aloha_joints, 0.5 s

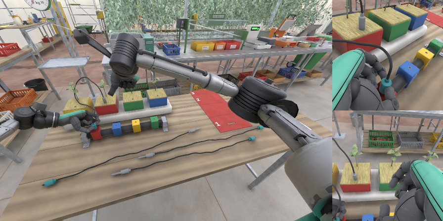R joints 86 24 -70 102 44 -85 103, 559 36 1111, 21 45 -87, 92 -40 2, 18, tips 17 24 106, 17 70 108, 6 44 74, -10 40 66, -21 39 59. L joints 63 45 -63 65 126 -59 -18, 567 157 931, -35 -65 -68, -87 50 -3, 4, tips 20 -34 105, 19 -60 107, 6 -45 63, -11 -43 55, -22 -42 51. Torso joints 286. Base. Head -16 35. Camera 119 -26 1351, 74 -23 -64, -28 -96 2
[1.092, 0.784, -1.103, 1.140, 2.193, -1.026, -0.314, 0.04, 0.020, -0.034, 0.105, 0.019, -0.060, 0.107, 0.006, -0.045, 0.063, -0.011, -0.043, 0.055, -0.022, -0.042, 0.051, 1.506, 0.426, -1.227, 1.772, 0.763, -1.488, 1.805, 0.18, 0.017, 0.024, 0.106, 0.017, 0.070, 0.108, 0.006, 0.044, 0.074, -0.010, 0.040, 0.066, -0.021, 0.039, 0.059, 0.286, 0.000, 0.000, 0.000, -0.283, 0.612]

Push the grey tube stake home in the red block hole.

[1.086, 0.777, -1.103, 1.122, 2.191, -1.032, -0.324, 0.00, 0.020, -0.053, 0.094, 0.022, -0.040, 0.095, 0.006, -0.045, 0.063, -0.010, -0.043, 0.056, -0.022, -0.041, 0.050, 1.507, 0.421, -1.228, 1.763, 0.763, -1.486, 1.802, 0.19, 0.017, 0.025, 0.107, 0.016, 0.071, 0.108, 0.006, 0.044, 0.074, -0.010, 0.040, 0.066, -0.021, 0.039, 0.059, 0.285, 0.000, 0.000, 0.000, -0.283, 0.612]
